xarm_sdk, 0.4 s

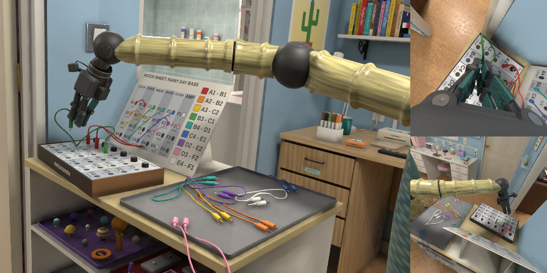R 1064 120 970, 44 16 -88, 30 -95 -2, 5. Base. Camera -20 678 1217, 69 -68 -23, -69 -72 8
arm.set_servo_cartesian([1064.3, 120.3, 970.3, -178.9, -28.1, 16.9])
arm.set_gripper_position(40)
base.move(0.0, 0.0, 0.0)

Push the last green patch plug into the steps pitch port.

arm.set_servo_cartesian([1062.7, 124.5, 931.3, -179.8, -24.9, 4.2])
arm.set_gripper_position(0)
